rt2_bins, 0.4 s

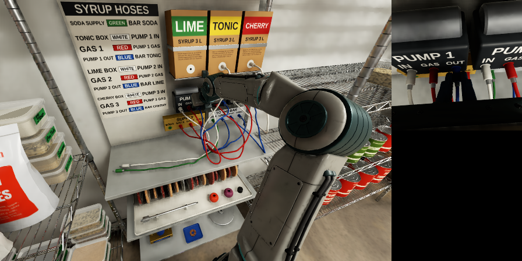R 639 -173 195, 72 -5 -70, -6 -100 1, 13. Base. Head -23 34. Camera 5 115 531, 76 -33 -56, -39 -92 0

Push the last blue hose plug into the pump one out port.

0 129 128 128 128 128 127 200 128 128 128 128 128
